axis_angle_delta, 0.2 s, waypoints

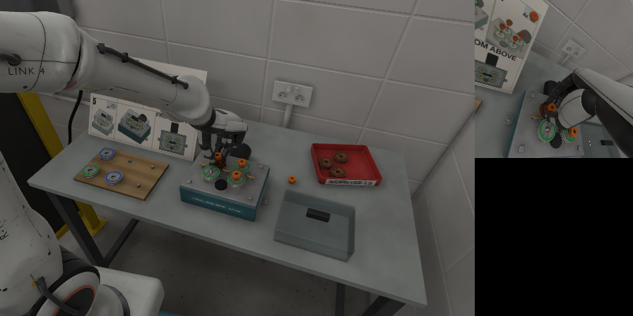R 542 -149 122, -1 0 -100, 90 -43 0, 17, tips 22 46 176, 34 84 178, 9 84 177, -14 61 79, -31 59 72. Base. Camera -70 -295 699, 72 10 -68, 18 -98 4

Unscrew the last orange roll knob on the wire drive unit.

position: 0.0 -0.1 0.2; rotation: -0.02 0.08 -1.00 0.5; gripper: 0.2; thumb: 0.0 1.1 -0.3; index: -0.1 -0.6 -0.2; middle: 0.0 -0.4 -0.2; ring: 0.0 0.0 0.0; little: 0.1 0.0 0.0
base: 0.0 0.0 0.0
